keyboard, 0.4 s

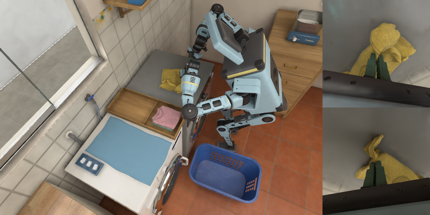R 123 1090 1178, -36 93 -7, 55 15 -82, 2. L 67 1087 996, -26 93 27, -96 -26 -6, 5. Base. Camera 2023, -8 82 57, 100 10 0

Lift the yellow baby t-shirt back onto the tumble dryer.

R> d31 f33 s9 k1 l4 L> d30 f32 s10 k1 l4 z2
